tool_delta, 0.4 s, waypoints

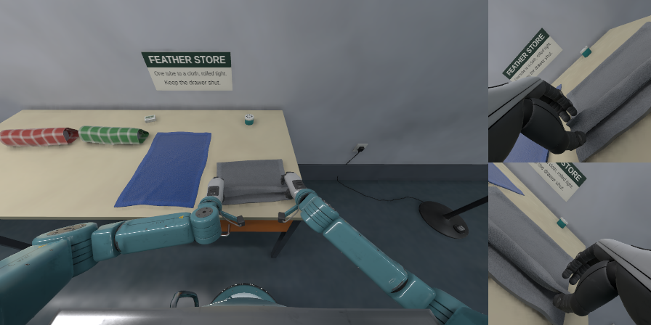R 159 537 340, -3 93 37, -8 -37 92, 28, tips 15 25 124, 21 68 125, 4 68 125. L -89 537 318, -3 93 37, 8 37 -92, 28, tips 15 -26 124, 21 -68 125, 4 -68 125. Base. Head 0 49. Camera 1373, 0 75 66, 100 0 0

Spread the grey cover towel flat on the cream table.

R500491493500500500510t500495500i500505500m500505500 L500510492500500500510t500505500i500496500m500495500 B500500500
